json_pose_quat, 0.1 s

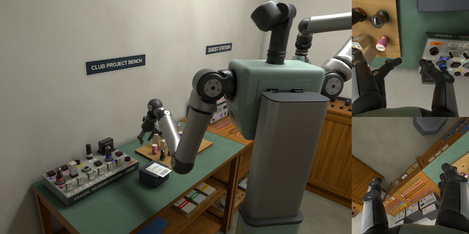R 416 -339 500, 0 0 -100, 0 100 0, 126, tips 0 -75 145, 23 74 147, 0 74 147, -23 74 147. L 448 461 165, 25 20 -95, -65 76 -1, 37, tips 0 28 145, 23 -101 131, 0 -27 146, -23 -102 129. Base. Camera -843 501 845, 91 -14 -38, -14 -99 4
{"right": {"position": [0.416, -0.339, 0.500], "rotation": [0.001, 0.000, -1.000, 0.000], "gripper": 0.126, "thumb": [0.000, -0.075, 0.145], "index": [0.023, 0.074, 0.147], "middle": [0.000, 0.074, 0.147], "ring": [-0.023, 0.074, 0.147]}, "left": {"position": [0.448, 0.461, 0.165], "rotation": [0.153, -0.342, 0.925, 0.053], "gripper": 0.037, "thumb": [0.000, 0.028, 0.145], "index": [0.023, -0.101, 0.131], "middle": [0.000, -0.027, 0.146], "ring": [-0.023, -0.102, 0.129]}, "base": [0.000, 0.000, 0.000]}

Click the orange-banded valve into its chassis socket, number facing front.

{"right": {"rotation": [0.000, 0.000, -1.000, -0.001]}, "left": {"position": [0.469, 0.414, 0.163], "rotation": [0.139, -0.344, 0.928, 0.048], "index": [0.023, -0.103, 0.129], "ring": [-0.023, -0.103, 0.129]}}
